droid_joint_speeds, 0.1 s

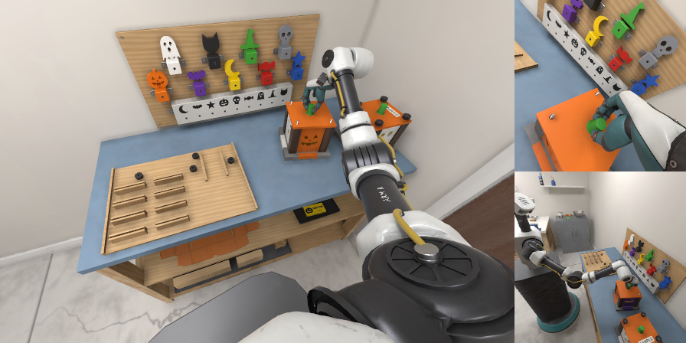R joints 50 42 63 44 -81 -22, 576 -552 190, 0 0 -100, 100 8 0, 15, tips 15 30 124, 24 60 125, 6 61 125, -10 40 60, -20 38 55. Torso joints 346. Base. Head -29 49. Camera 78 -43 642, 55 -31 -78, -48 -88 1

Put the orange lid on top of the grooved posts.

[0.00, 0.00, -0.01, 0.00, 0.00, 0.00, 0.97, -0.005, -0.081, 0.020, 0.006, 0.045, 0.010, 0.000, 0.046, 0.015, 0.000, 0.000, 0.000, 0.000, 0.000, 0.000, 0.000, 0.000, 0.000, 0.00, 0.00, 0.00]
